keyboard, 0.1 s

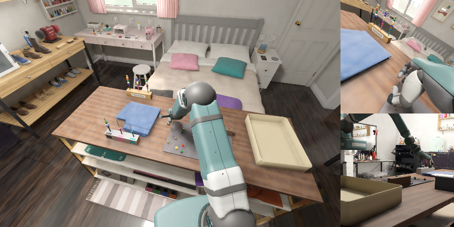R -14 775 686, -22 98 2, 5 -1 100, 16, tips 17 25 106, 17 69 107, 6 44 75. Base. Head -8 47. Camera 1677, 0 72 70, 100 0 0

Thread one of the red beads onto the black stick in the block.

> d19 f9 w3 e2
